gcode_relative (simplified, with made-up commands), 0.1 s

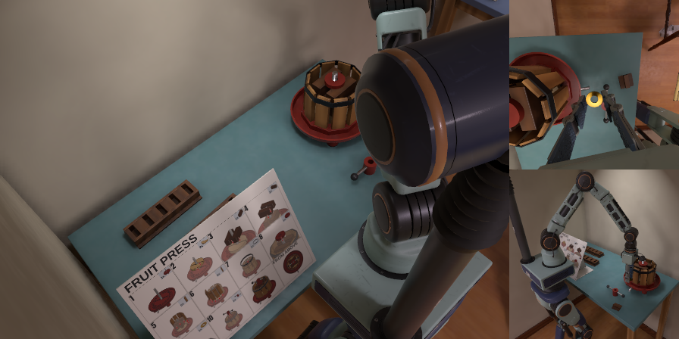R 326 -338 941, 0 -1 -100, -97 -23 0, 35. Base. Camera -132 437 1919, 47 -33 -82, -65 -75 -7

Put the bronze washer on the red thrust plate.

G91 G1 X22.3 Y1.9 Z16.9 A0.0 B0.0 C0.0 S24.9
